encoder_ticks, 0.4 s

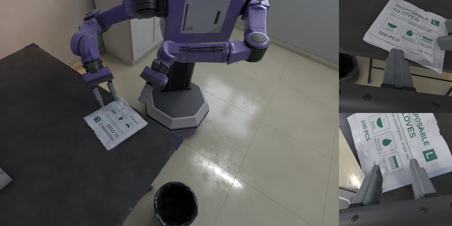R joints 136 132 53 129 56 83 -43, 409 -433 764, 60 25 -76, 38 -92 0, 45. L joints 83 -15 81 87 7 72 59, 421 -305 769, 61 -57 -54, -68 -73 0, 0. Torso joints 552. Camera 884 -335 1342, -55 18 -82, 19 98 9
3598,3545,2649,3519,2689,2989,1563,45,2989,1880,2972,3041,2131,2863,2721,0,552

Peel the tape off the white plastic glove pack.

3597,3550,2626,3506,2693,2968,1546,25,2989,1880,2972,3040,2131,2861,2721,0,552
